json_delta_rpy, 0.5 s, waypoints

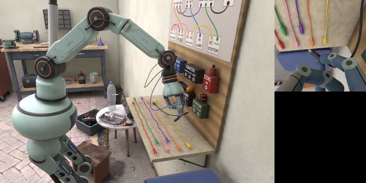R 585 -286 129, 17 -38 -91, 89 -33 31, 14, tips 0 28 100, 7 4 144, -8 5 144. Base. Camera 329 -1035 547, 9 92 -37, 100 -9 1

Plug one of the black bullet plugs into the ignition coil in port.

{"arm": {"position": {"x": 2.2, "y": 1.8, "z": 14.0}, "rotation": {"roll": 7.2, "pitch": -8.2, "yaw": -19.4}, "grip": 0.00, "thumb": {"thumb_x": 0.0, "thumb_y": -0.1, "thumb_z": 0.1}, "index": {"index_x": -7.3, "index_y": -1.1, "index_z": -4.3}, "middle": {"middle_x": 6.8, "middle_y": -1.3, "middle_z": -2.9}}, "base": {"forward": -0.1, "left": 0.0, "turn_left": 0.0}}
